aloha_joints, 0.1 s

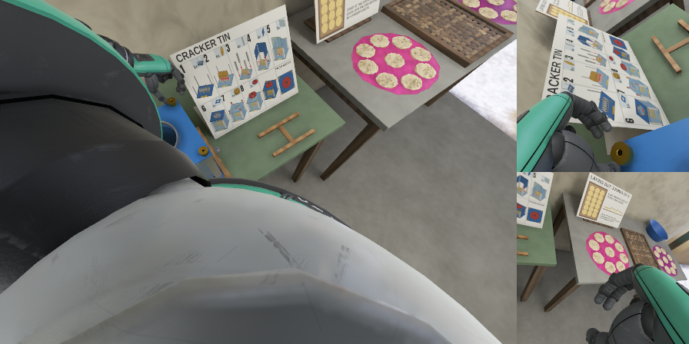R joints 52 101 -27 126 109 -69 5, 362 -304 491, 0 1 -100, 89 46 1, 31, tips 15 24 124, 23 70 125, 7 70 125, -10 40 66, -22 39 59. L joints 13 125 -66 123 40 9 53, 275 460 213, 0 -1 -100, -97 24 0, 36, tips 14 -19 125, 24 -70 125, 6 -70 125, -10 -40 66, -20 -35 59. Torso joints 392. Base. Head 31 69. Camera 53 29 644, 30 19 -94, 51 -86 -1
[0.230, 2.180, -1.147, 2.150, 0.690, 0.152, 0.921, 0.38, 0.014, -0.019, 0.125, 0.024, -0.070, 0.125, 0.006, -0.070, 0.125, -0.010, -0.040, 0.066, -0.020, -0.035, 0.059, 0.915, 1.761, -0.463, 2.201, 1.897, -1.201, 0.086, 0.32, 0.015, 0.024, 0.124, 0.023, 0.070, 0.125, 0.007, 0.070, 0.125, -0.010, 0.040, 0.066, -0.022, 0.039, 0.059, 0.392, 0.000, 0.000, 0.000, 0.537, 1.198]

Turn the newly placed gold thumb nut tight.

[0.192, 2.163, -1.085, 2.143, 0.693, 0.126, 0.943, 0.33, 0.015, -0.024, 0.124, 0.024, -0.070, 0.125, 0.006, -0.069, 0.125, -0.010, -0.040, 0.065, -0.019, -0.035, 0.059, 0.918, 1.769, -0.468, 2.201, 1.903, -1.195, 0.081, 0.32, 0.015, 0.024, 0.124, 0.023, 0.070, 0.125, 0.006, 0.070, 0.125, -0.010, 0.040, 0.066, -0.021, 0.039, 0.059, 0.392, 0.000, 0.000, 0.000, 0.537, 1.198]
